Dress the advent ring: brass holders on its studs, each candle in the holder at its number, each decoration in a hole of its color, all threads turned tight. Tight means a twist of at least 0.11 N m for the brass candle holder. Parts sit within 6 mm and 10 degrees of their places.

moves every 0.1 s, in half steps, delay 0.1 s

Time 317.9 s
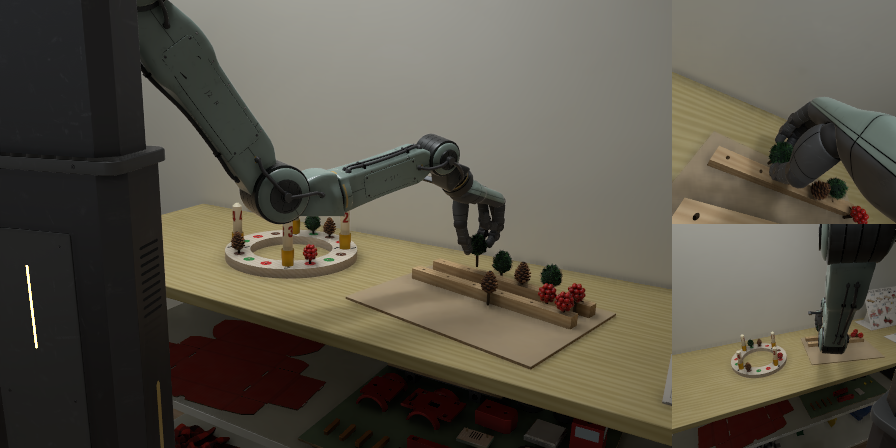C515 R576602598512599509579484560035t519527649i531580650m508582650r487549570e473563530

R426472518500480500500t501511498i499493499m500496499
R407484522500474500500r500501498
R394490524500470502500i499493498r500502499
R392494526500468502500
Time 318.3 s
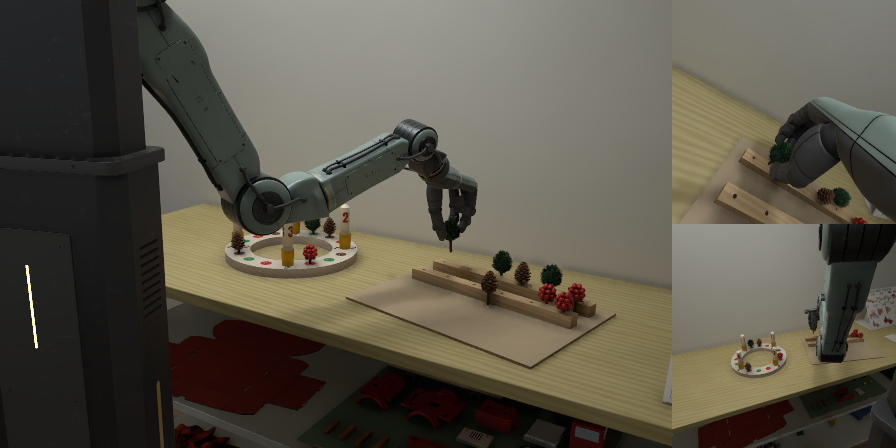C515 R557597602511599511567484573034t519528649i532579651m508582650r487551568e463568527

R392496526500466502500
R392496526500466502500
R392494526500466502500
R392494526502466502500
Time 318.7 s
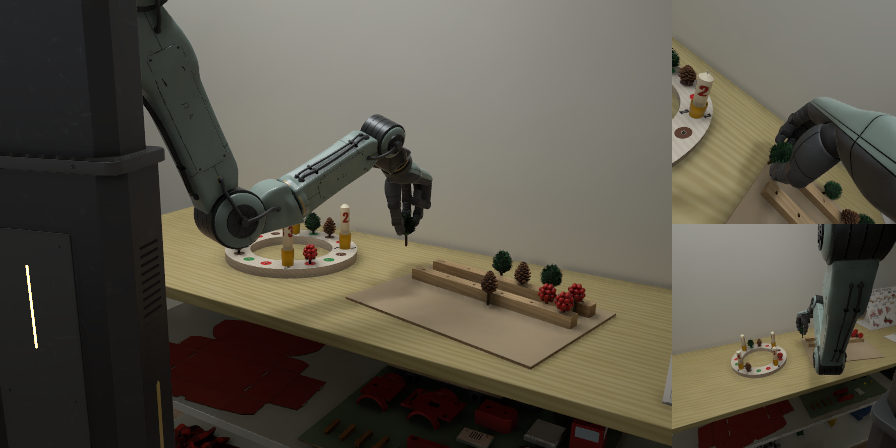C515 R530595608508599514544484589034t519528649i532579650m508582650r487552567e453573524

R392496526502464502500
R390498526500462502500
R394498526500462502500
R405504522500466502500
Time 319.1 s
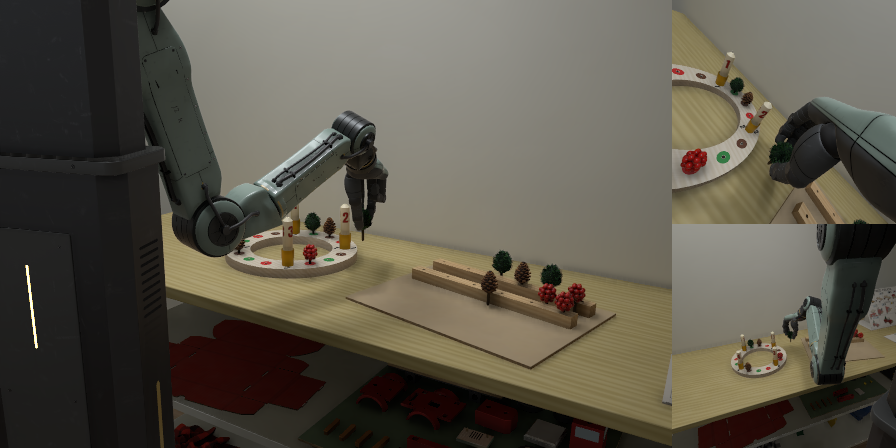C515 R509594612504599515521484596034t519528649i532579650m508582650r487552567e445575521

R422514519500472502500
R449526513500482502500
R477532506502490502500
R491522503
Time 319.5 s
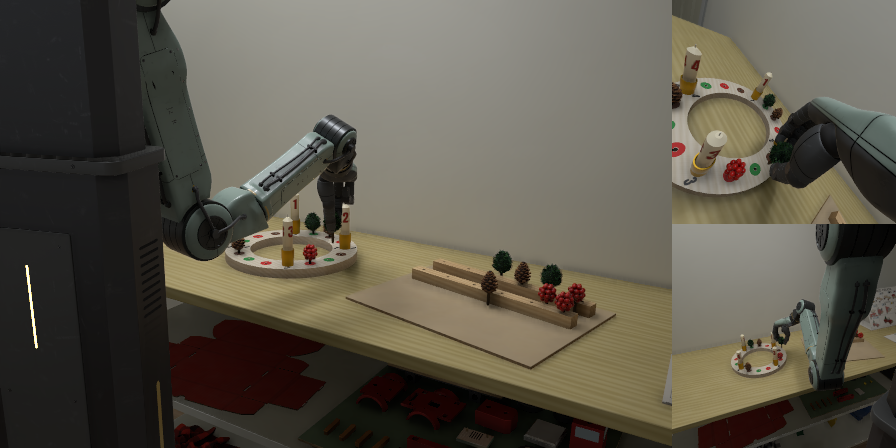C515 R498599615502599516507484599034t519528649i532579650m508582650r487552567e441576519

hold
Rt503511498
hold
R500502500
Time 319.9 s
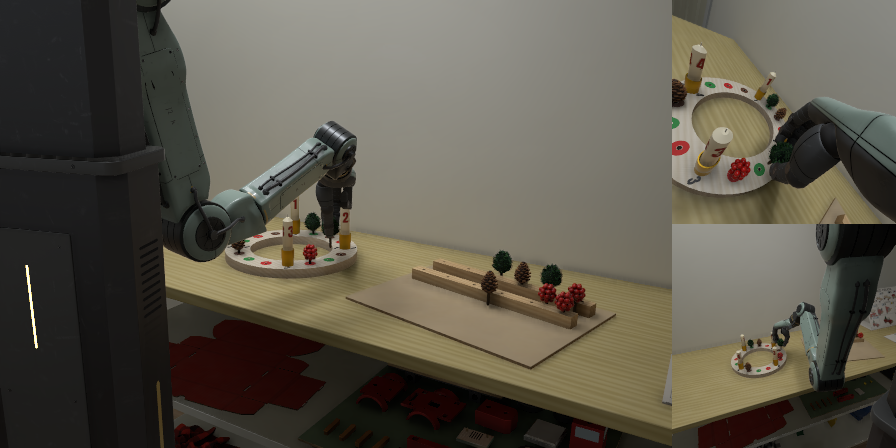C515 R497600615501599516507484598034t520527649i532579650m508581650r487552567e441576519

R500512500495500503500
R498524502491500505500
R498526502493500505500
R498522502
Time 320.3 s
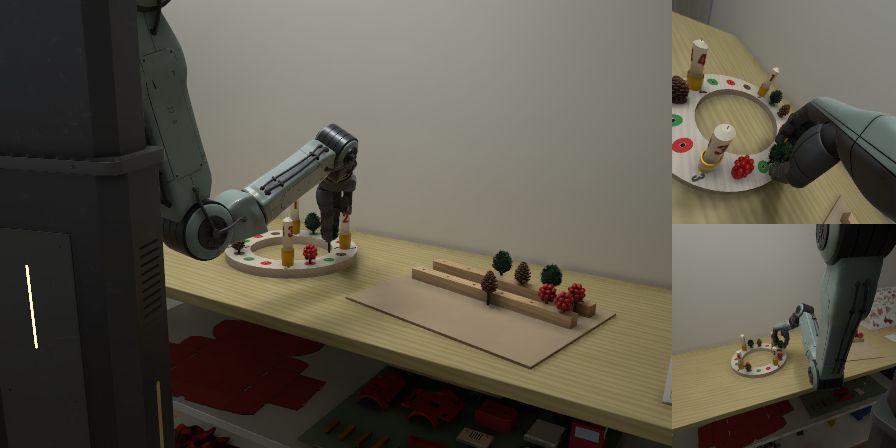C515 R497604615498599512507488599034t520527649i532579650m508581650r487552567e442576520

R500518500
R500516500
R500514500
R500510500t500511498
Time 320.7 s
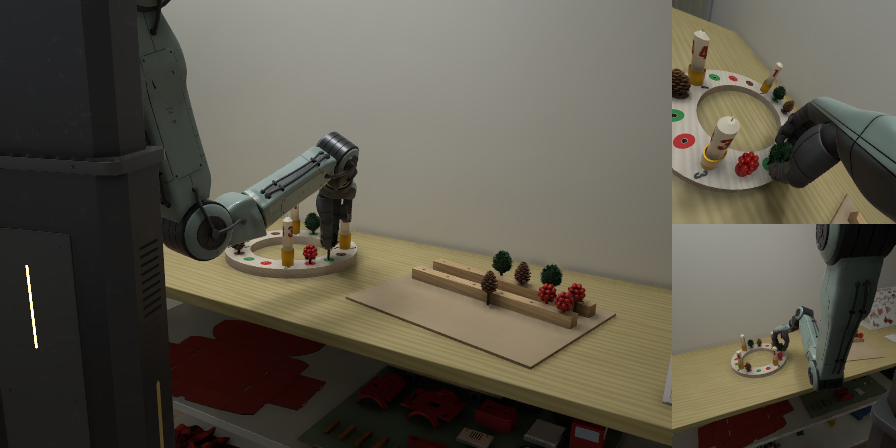C515 R497608615498599512507489599034t520527649i532579650m508581650r487552567e441576520

R500506500
hold
hold
hold
R500506500
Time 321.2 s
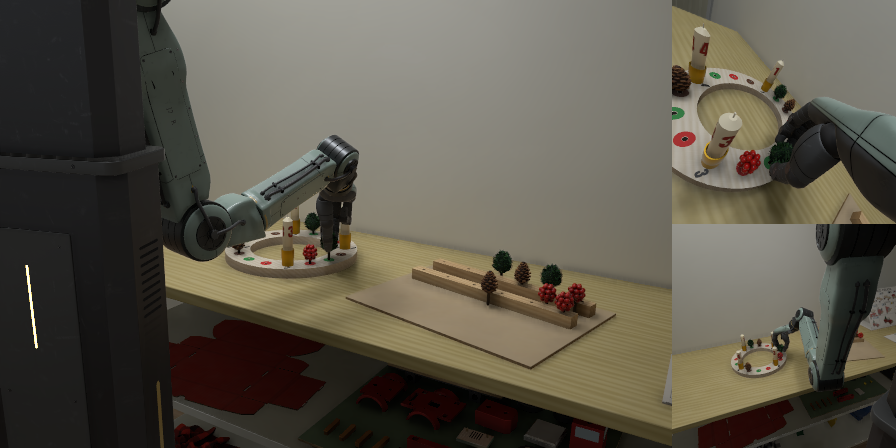C515 R497609615498599512507488599034t519527649i532579650m508581650r487552567e441576520

R500512500
R498514500
R498510500t501508498i499495499m500498499
R500506500t500503500i500498500m500499500
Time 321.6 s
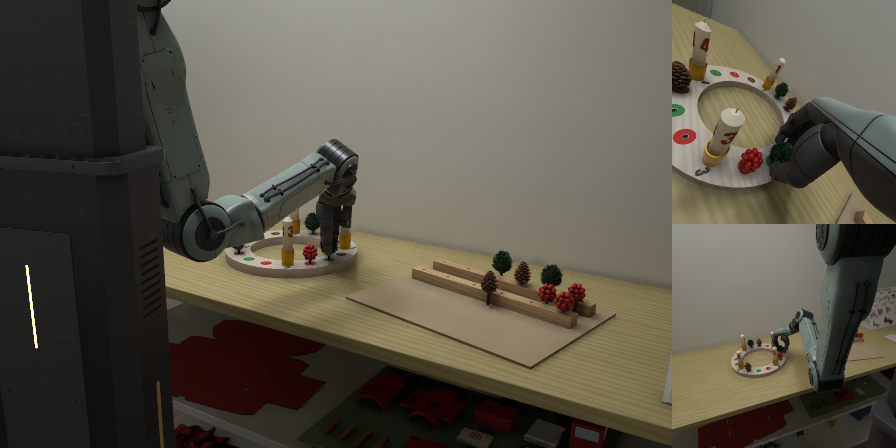C515 R497611615498599512507489599034t519527649i532579650m508582650r487552567e441576519

Rt500499500i500501500m500501500
R500502498
Ri500501500m500501500
R500500500t500499500i500501500m500501500
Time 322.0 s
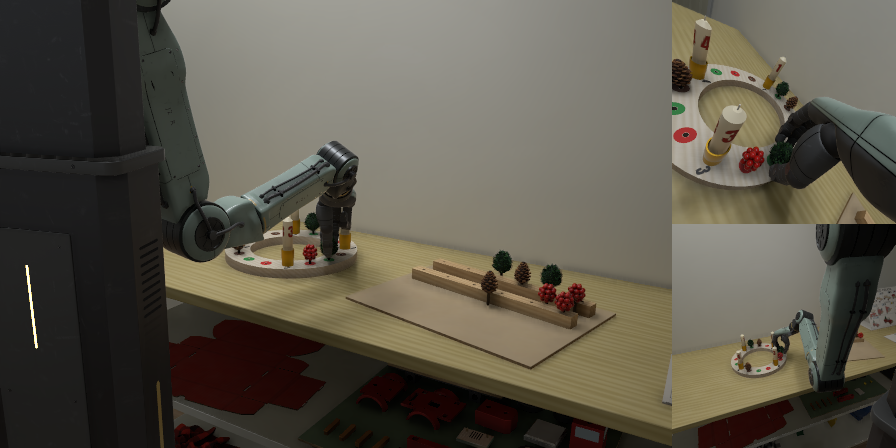C515 R497612615498599512507488599037t519526649i532581650m508583650r487552567e441576519

Rt500497500i500503500m500503500
Rt500493500i500508500m500507500r500498503
Rt501496500i499508500m500506500r500497507
Rt501499500r500497508
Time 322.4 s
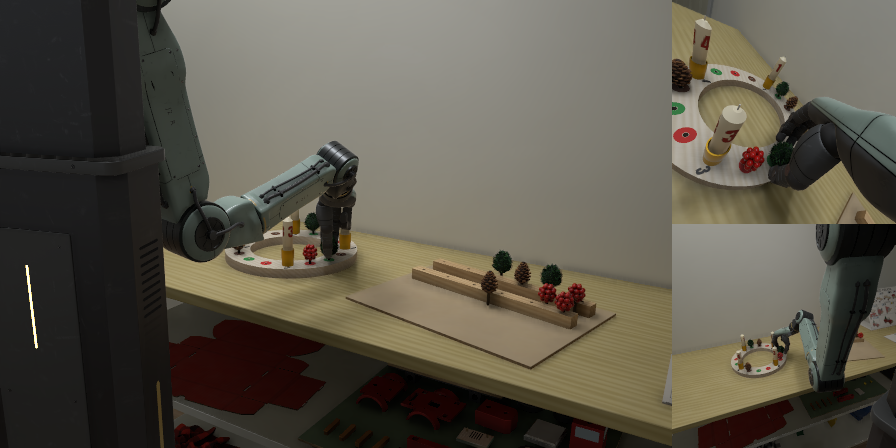C515 R497612615498599512507489599049t519521649i532588650m508589650r487550571e441576519

Rt500502500r500499507
R500492500r500500505
R500472500t500501500
R507458495500502500500t500502500i500498500r500500502
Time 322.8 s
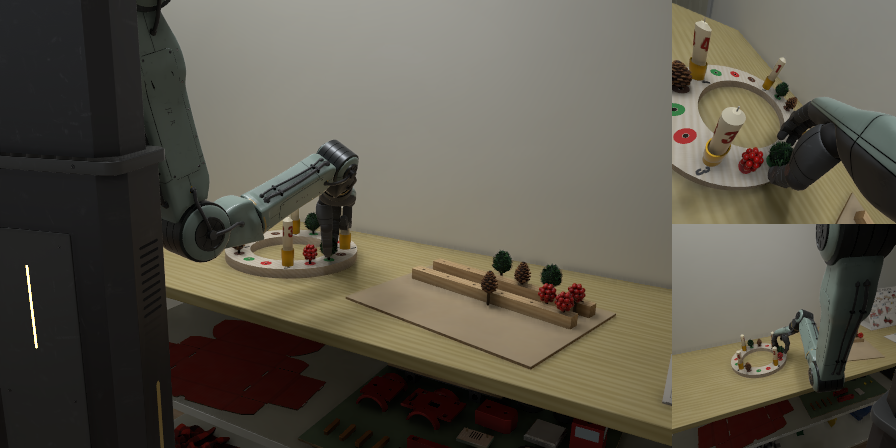C515 R497609615498599512507488599049t519522649i531590650m508590650r487549578e441576519

R517456487500508500500t500506499i500496499m500498499r500499500
R533464475500516500500t500502500i500498500m500499500r500500501
R551474462500524500500m500498500
R563482452500530498500i500501500r500500501
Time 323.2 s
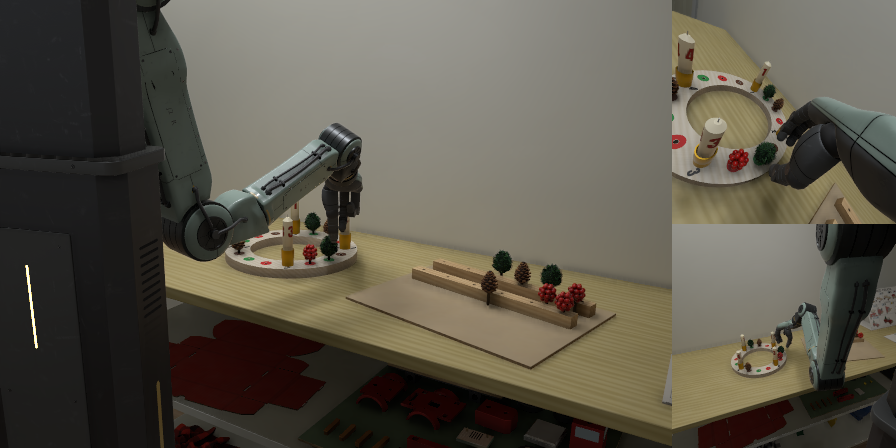C515 R504601610499599512519488598044t519525649i531587650m508589650r487549580e442576519

R568490449500534498500
R572494448500536498500
R572496446500536498500
R572496446500534498500
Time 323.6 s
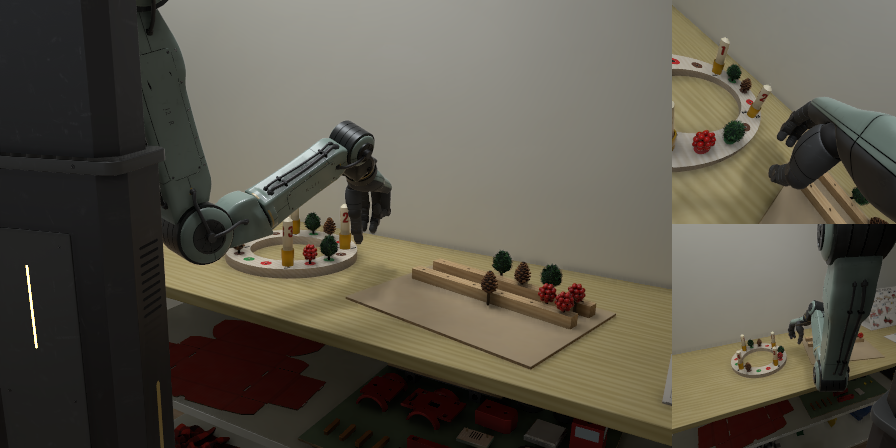C515 R520599598503599513543487589044t519525649i531588650m508588650r487548580e443576516

R575496444500534498500
R575496444498536498500
R575496444498536498500
R577496444498536498500
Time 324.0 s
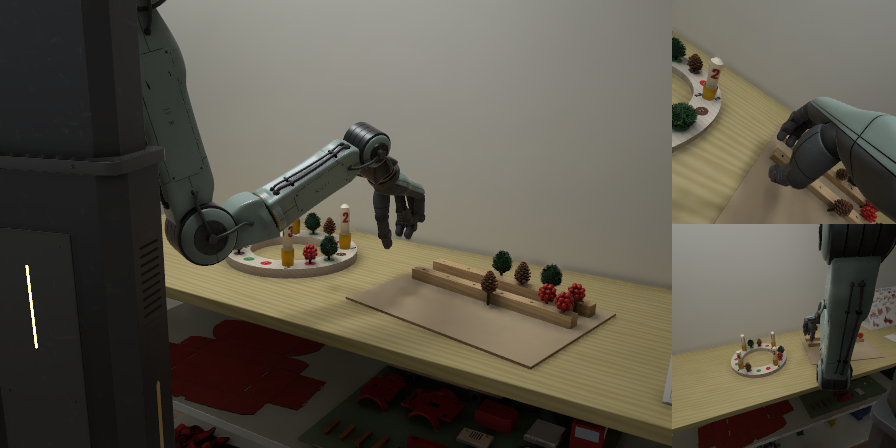C515 R536598586507599512565486575044t519525649i531588650m508588649r487548580e446576515

R579496445498536498500
R579494443499534496500
R579494441499534496500
R581494441498536498500
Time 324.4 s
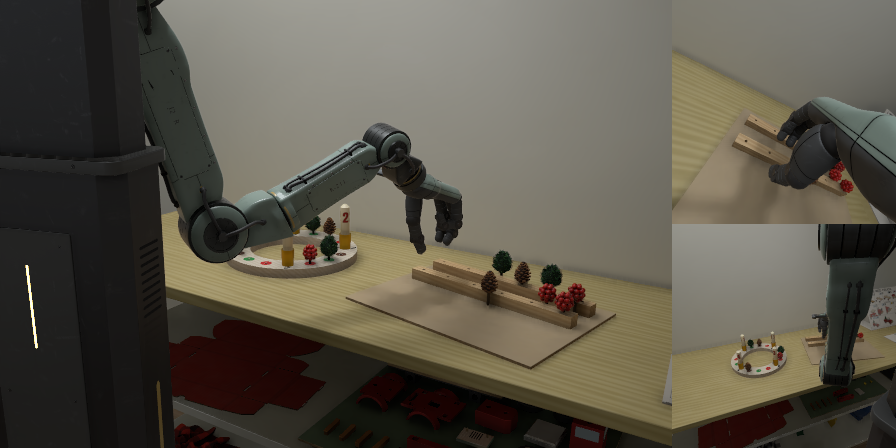C515 R554597573511599509582486555044t519525649i531588650m508588649r487548580e452574515

R581496441498536498500
R577500444498532498500
R567508453498528498500
R551516464499522496500
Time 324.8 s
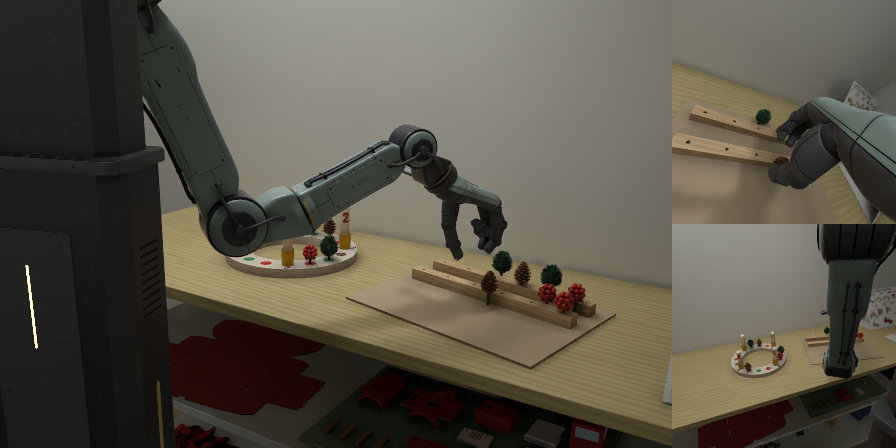C515 R571598561513599506593486533044t519525649i531588650m508588649r487548580e460572516

R530524479498512498500
R514526490500506498500
R504514499500502498500
hold
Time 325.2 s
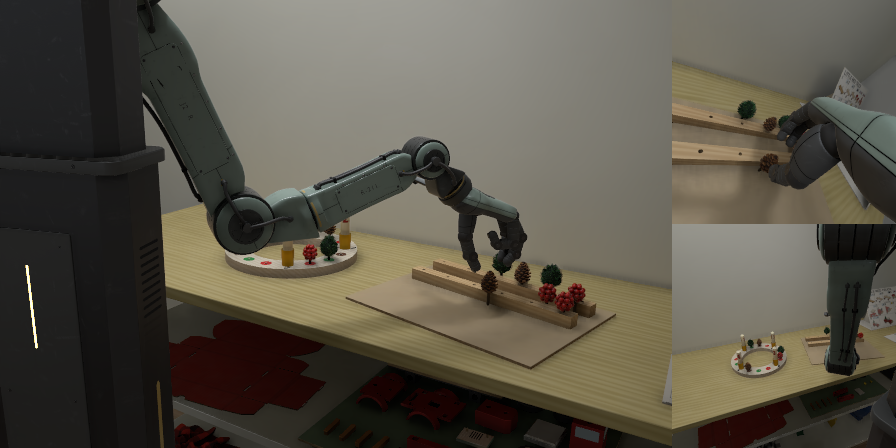C515 R576602558515599505595485527044t519525649i531588650m508588649r487548580e461571516

hold
hold
R500512500
R500526500
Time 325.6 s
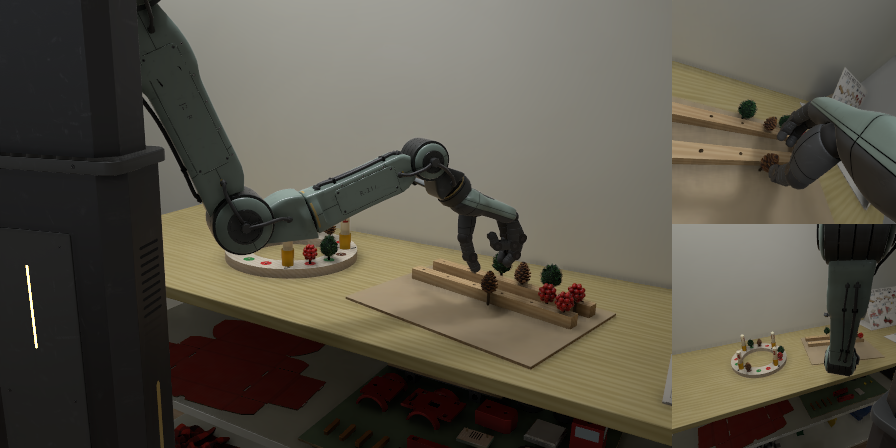C515 R576603559515599505595484528044t519525649i531588650m508588649r487548580e461571516

R500534500
R500534500
R498530500
R500524500t500502500i500498500m500499500
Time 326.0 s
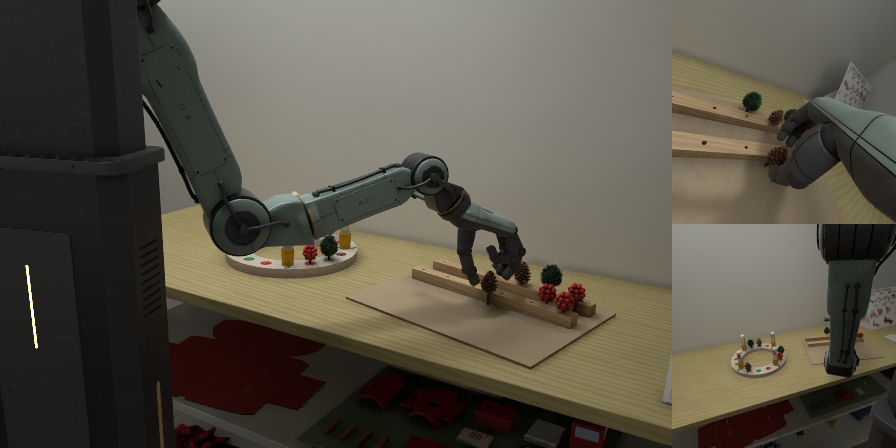C515 R575610558515599505595485528044t519525649i531588650m508588649r487548580e459572515

R500514500t500506500i500495500m500496500
R500508500i500495500m500496500
Rt500505500i500495500m500496500
R500502500t500505500i500495500m500496500
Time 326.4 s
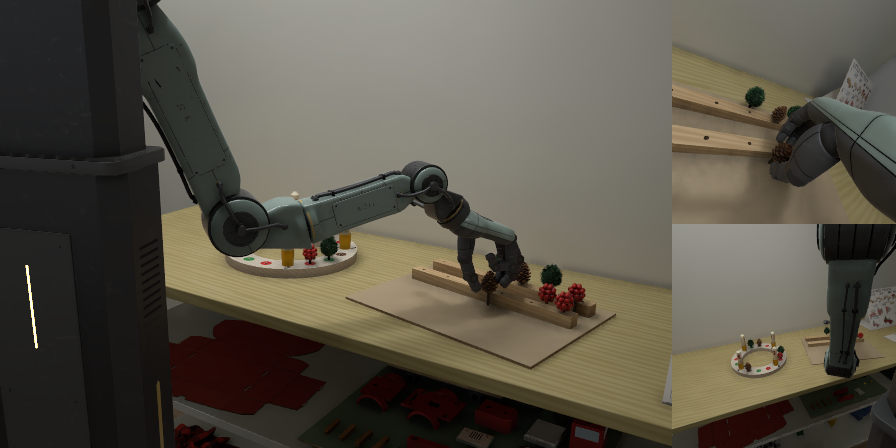C515 R575612558515599505595484528034t519531649i531582650m508583649r487548580e459572515

Rt500504500i500495500m500496500
Rt500505500i500495500m500496500
R500500500t500501500i500499500m499500500
Rt501506498i499498499m500499499r500500499
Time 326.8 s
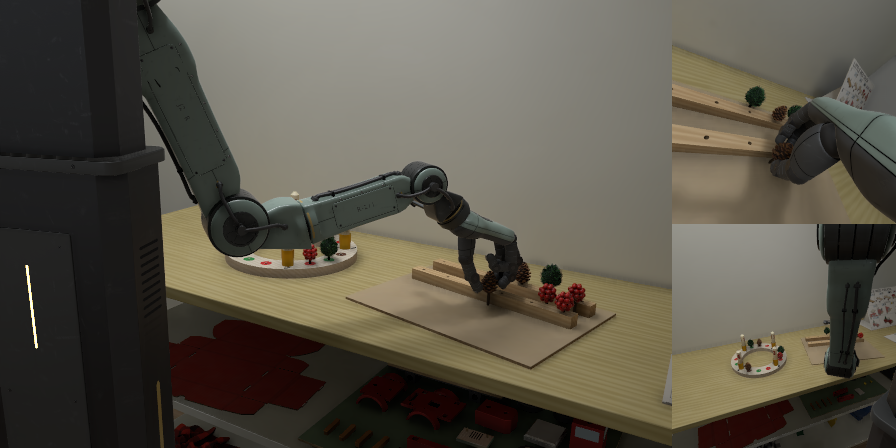C515 R576612558515599505595484528028t519532649i531579650m508580650r487548580e459572515

R500502500t501510497i499497499m500497499r500500496
Rt501511497i499495499m500496499
Rt501509498r500500496
Ri499494498m500495498r500500497
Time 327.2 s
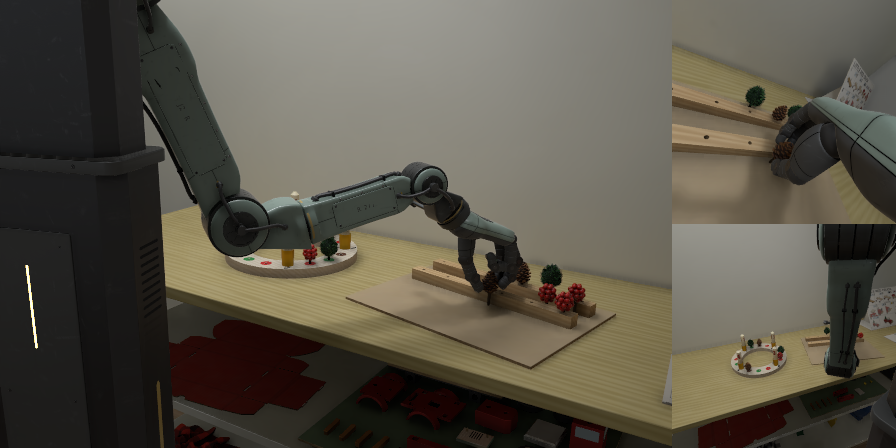C515 R576613558515599505595484528027t520534648i531579650m508581650r487548576e459572515

R500498500r500500497
R500484500t501509498m500496499r500500497
R500466500r500501497
R495454503
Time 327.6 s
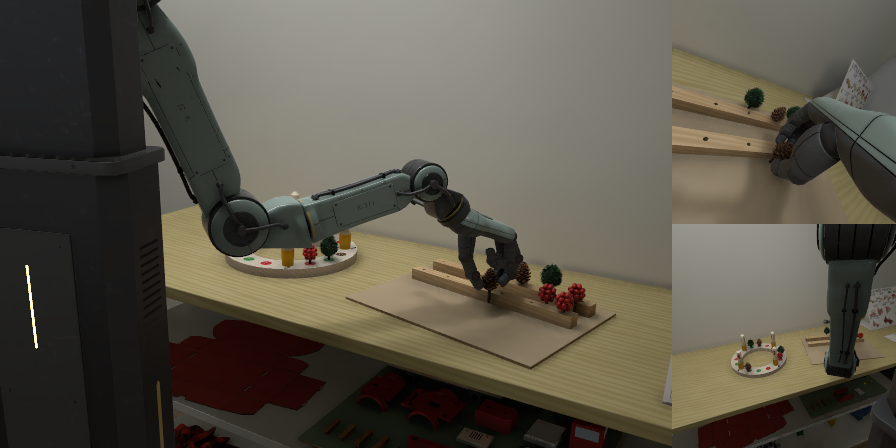C515 R576609558515599505595484527027t519534649i531579650m508580649r487549572e459572515

R488450512500502500500r500501497
R471458527500506500500
R454470545500508500500
R438482562498510500500r500501498
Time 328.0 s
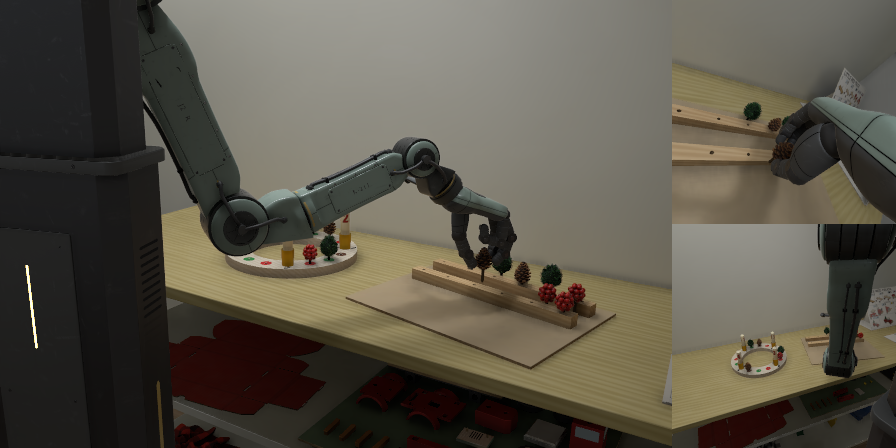C515 R569600564515599504596484524027t519534649i531579650m508580649r487550569e457573517

R429488571498512502500
R425492572500512502500
R427496573500510500500
R427498573500510500500
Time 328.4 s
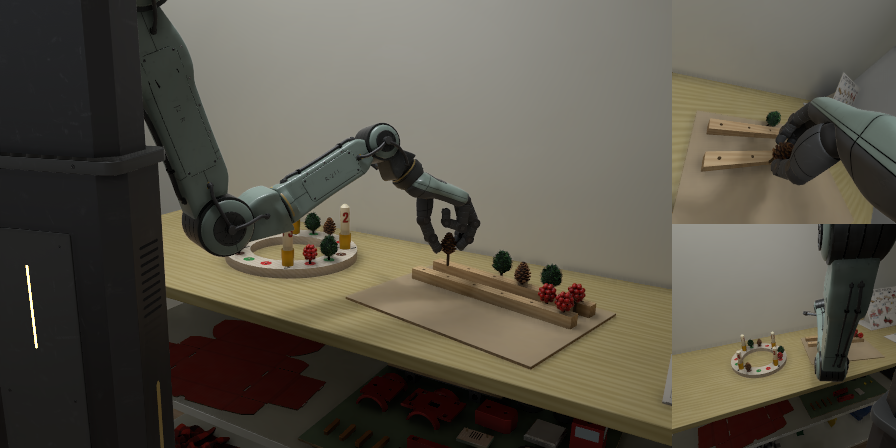C515 R553598579516599502597484515027t519534649i531579650m508580649r487551567e449574521

R427494573500510502500
R424494574500510502500
R424496574502510502500
R425496572502508502500
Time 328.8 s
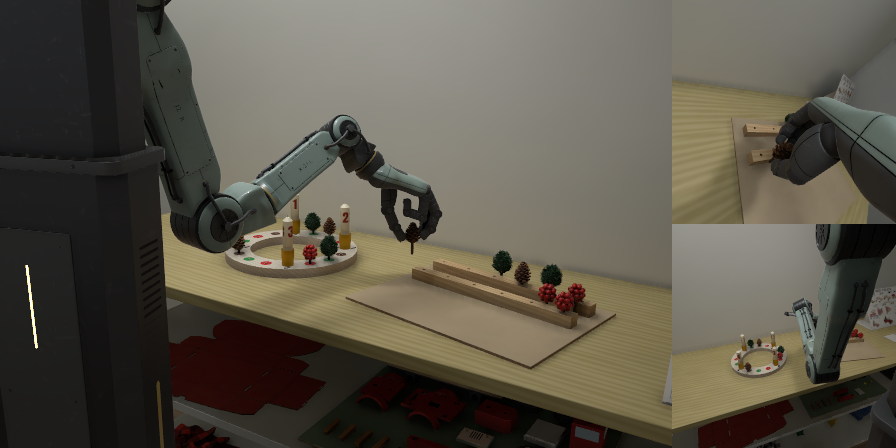C515 R536597595516599501598484507027t519534649i531579650m508580649r487551567e445574526

R427494573500508502500
R426496574500510502500
R426496574500510500500
R427496573500508500500
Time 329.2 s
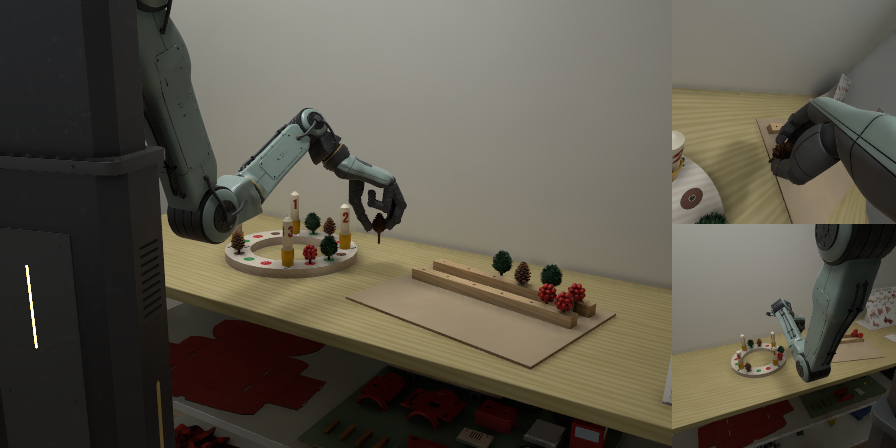C515 R518596613517599500599483499027t519534649i531579650m508580649r487551567e442572535

R427500569500508502500
R436506562500508502500
R451514550500506502500
R468524531
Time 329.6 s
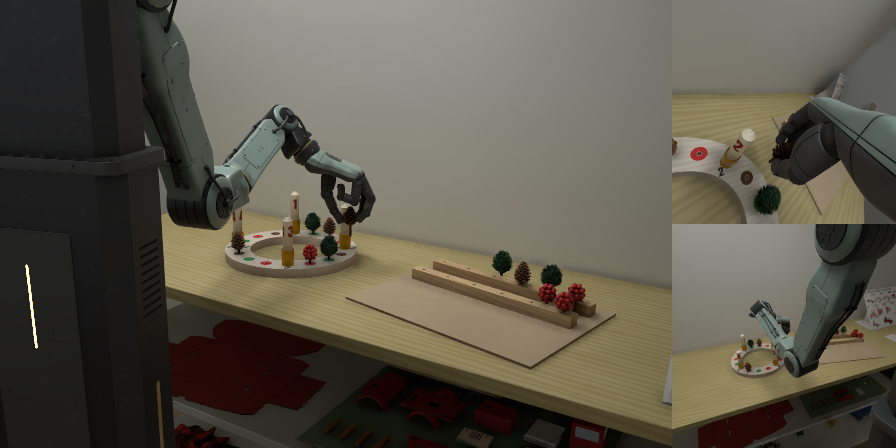C515 R506598624516599499599484494027t519534649i531579650m508580649r487551567e439569544

R485528514
R495520503
Rt500510498i500495499r499501500
hold
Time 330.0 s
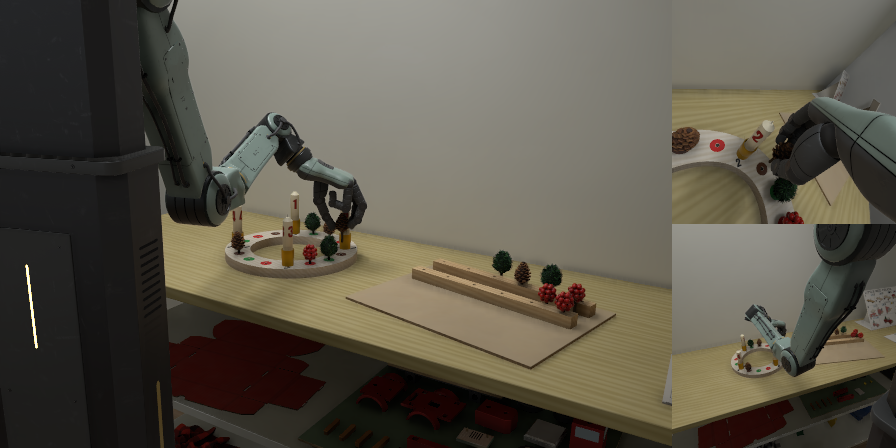C515 R504602626515599499599485494027t519534649i531579650m508580649r486551567e438569545

hold
R498512500
R498524498
R498528498
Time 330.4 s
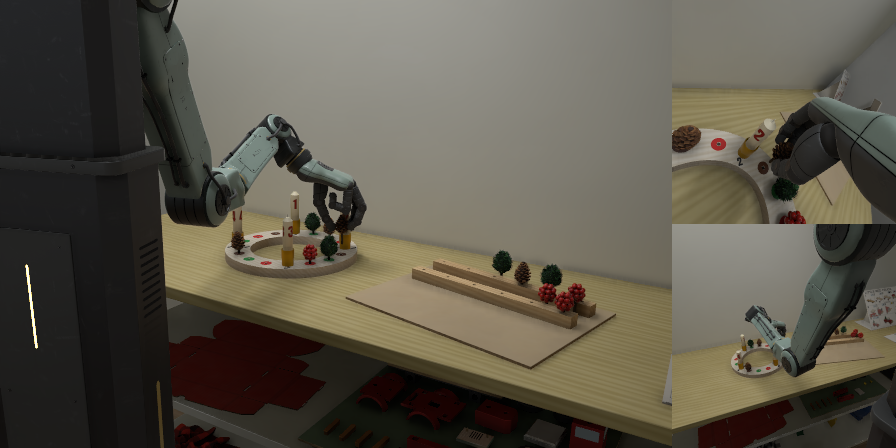C515 R503604626515599499599485494026t519534649i531579650m508580650r486552567e438569544

R498524500
R498518502
R500516500
R500514500
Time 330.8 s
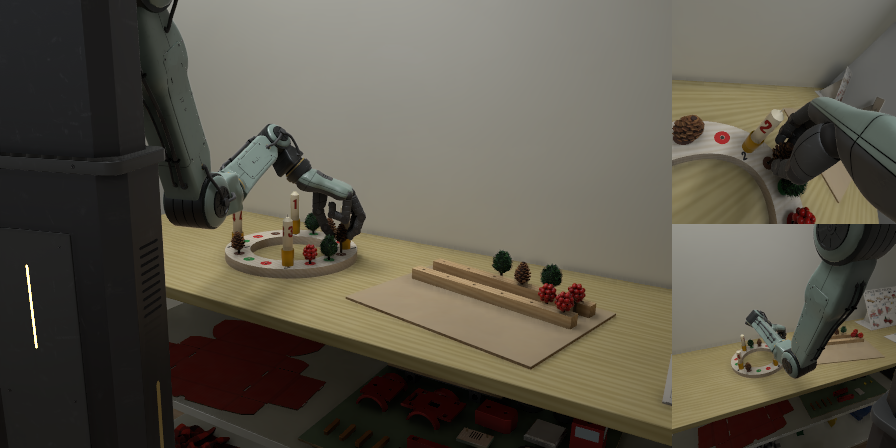C515 R503609626515599499599485494026t519534649i531579650m508580650r486552567e438570543

R500510500502502500500
hold
R500502500500500500500
hold
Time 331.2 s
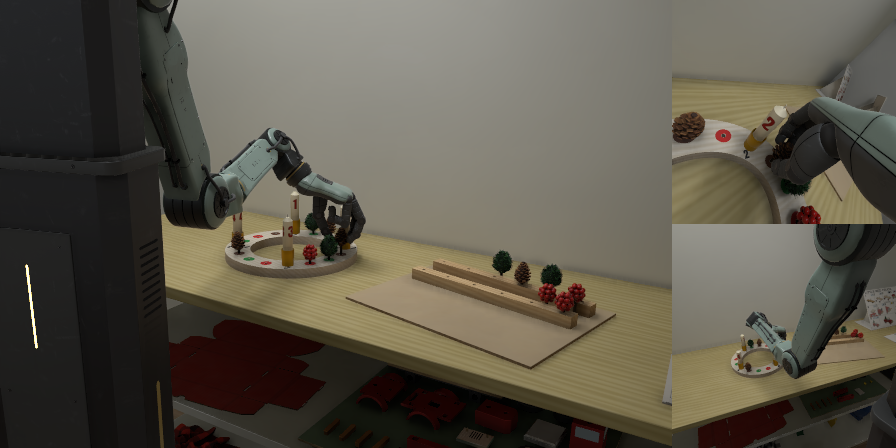C515 R503610626515599499599485493026t519534649i531579650m508580650r486552567e438570543

hold
R500506500
R500512500
R500514498
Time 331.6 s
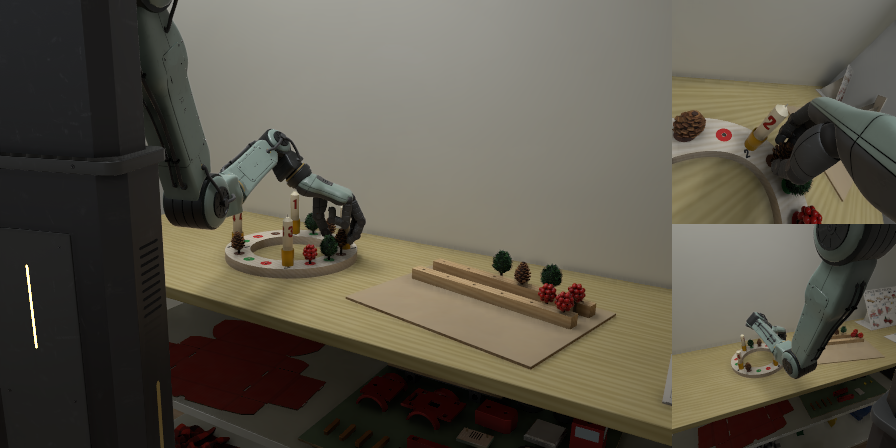C515 R503612626515599499599485493026t519534649i531579650m508580650r486552567e438570543

R500510500t501507498i499496499
R500506500t500502500i500499500m500499500
Rt500499500i500501500m500501500
hold
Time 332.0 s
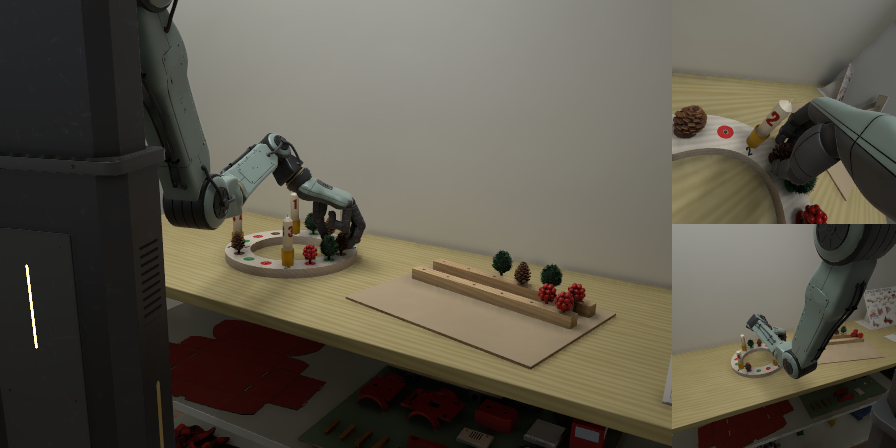C515 R503613626515599499599485493028t519533649i531579650m508581650r486552567e438570543

R500502500i500501500m500501500
Rt500499500i500501500m500501500
Rt500497500i500503500m500503500
Rt500493500i500505500m500505500r500499503
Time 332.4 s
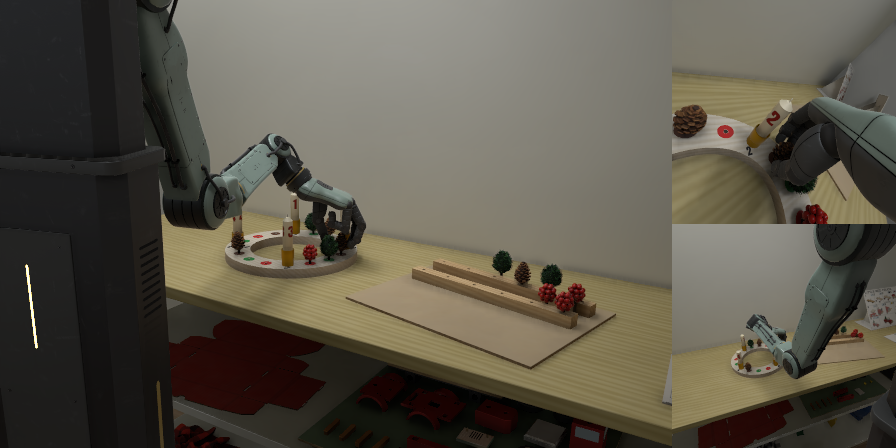C515 R503613626515599499599485493032t519532649i531581650m508583650r486552567e438570543

Rt501495500m500504500r500499506
Ri499502500m500501500r501499506
R500496500r501499507
R500478500r500499506
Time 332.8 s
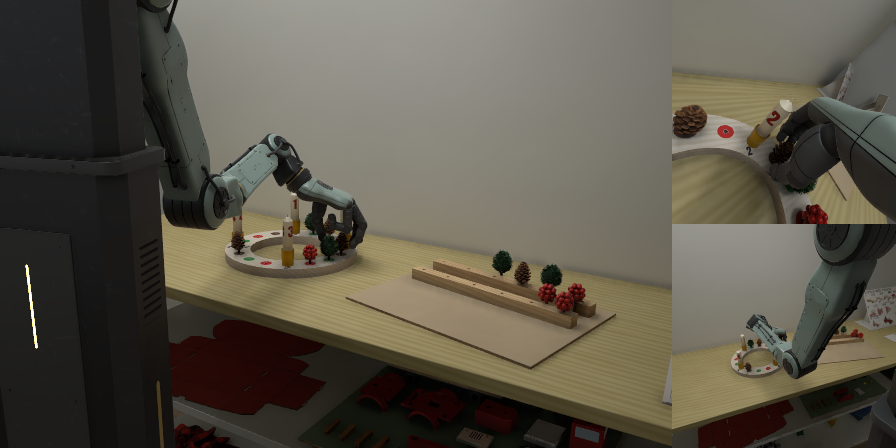C515 R503613626515599499599485493040t519527649i531585650m508586650r487550575e438570543

R500460498t500499500i500502500m500501500r500498505
R503446496t500498500i500503500m500502500
R510444492500496500500i500502500
R530456477500490500500
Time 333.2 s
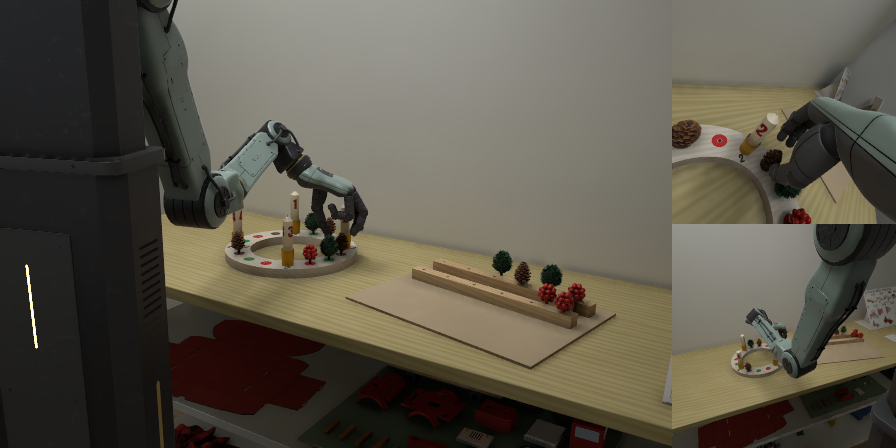C515 R504603625515599500599485495043t519525649i531587650m508587650r487548580e438570543

R550472458500486500500
R567484443500480500500
R576492434500476500500
R581498431500476500500
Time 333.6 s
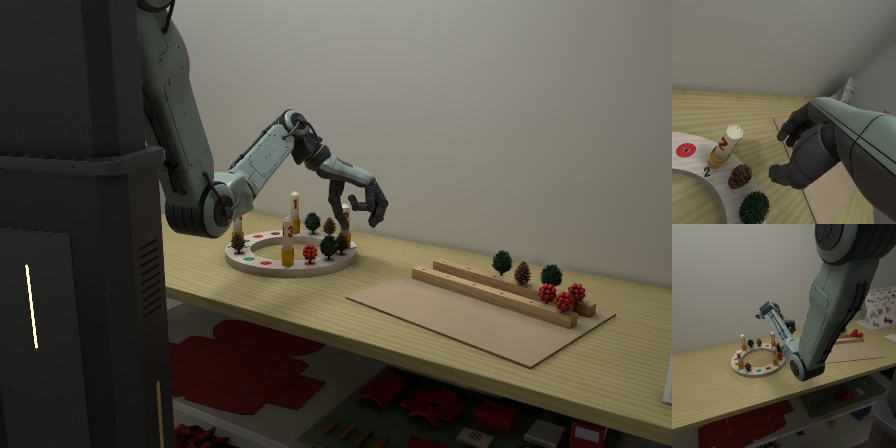C515 R518598614515599502599485509044t519525649i531587650m508587650r487548580e441573534

R583500431500476498500
R581500433500476498500
R581500431500474498500
R583498429500474498500
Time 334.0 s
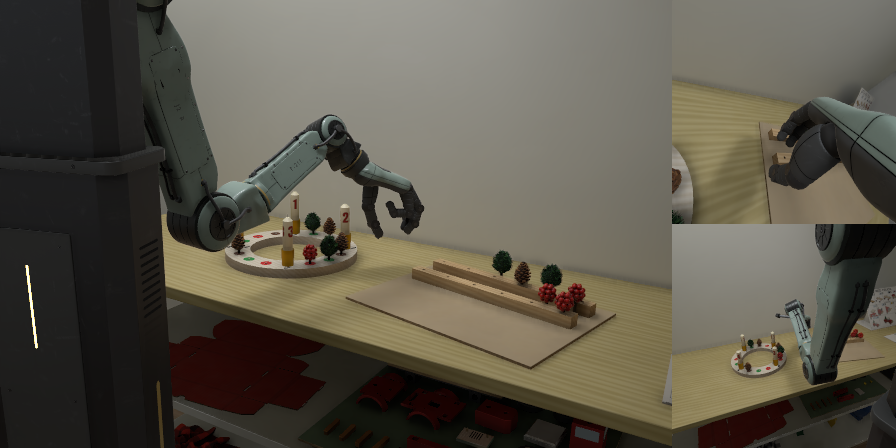C515 R539598597514599505594485530044t519525649i531587650m508588650r487548580e445574525

R583498429500476498500
R583500431500474498500
R581500431500474500500
R581498431500474500500
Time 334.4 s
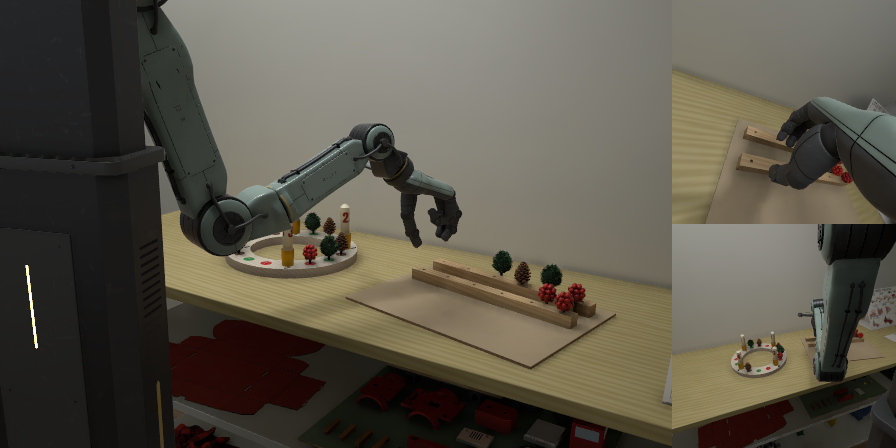C515 R555598584513599508587485546044t519525649i531587650m508588650r487548580e453573520

R583500431500472498500
R583500431500472498500
R583498431500472498500
R583498431500470498500
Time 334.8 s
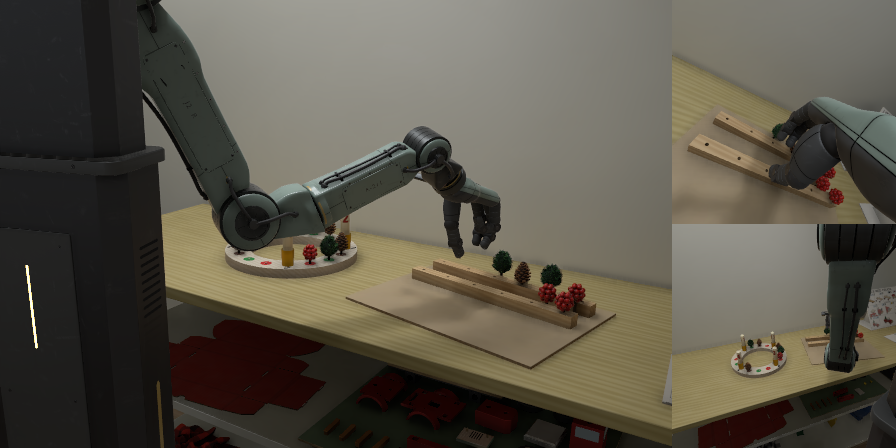C515 R575598568511599511573484566044t519525649i531587650m508588650r487548580e467569516

R581498431500470500500
R574500436498472500500
R569500441498476498500
R562504448500478500500
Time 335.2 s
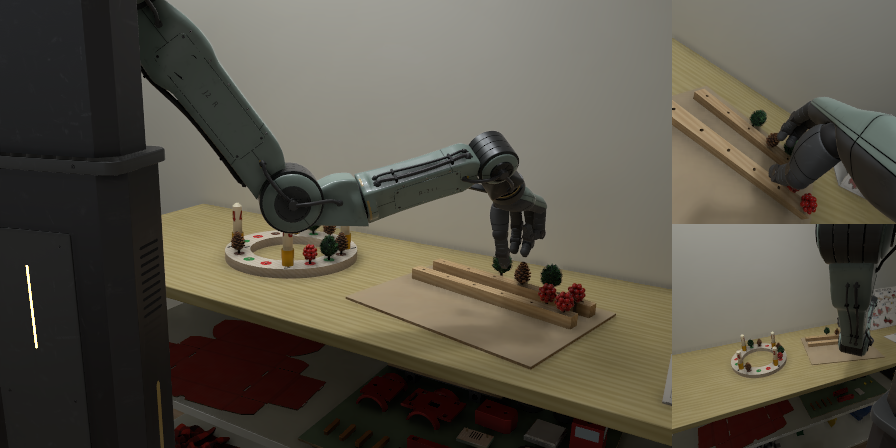C515 R590598556509599512560485579044t519525649i531587650m508588650r487548580e486558511

R554506457500480500500
R547512462500482498500
R531522473500488498500
R515528484498494500500
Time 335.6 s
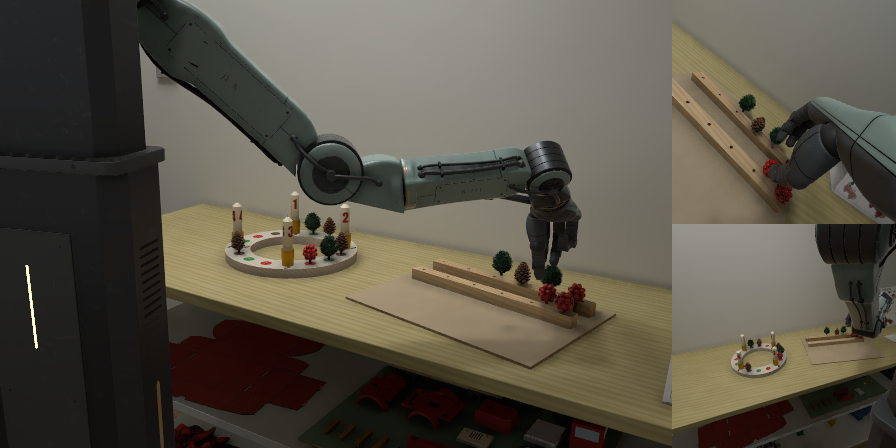C515 R600601548507599514549484586044t519525649i531587650m508588650r487548580e500546507

R505520495498498500500
hold
R500500500
hold
R500502500
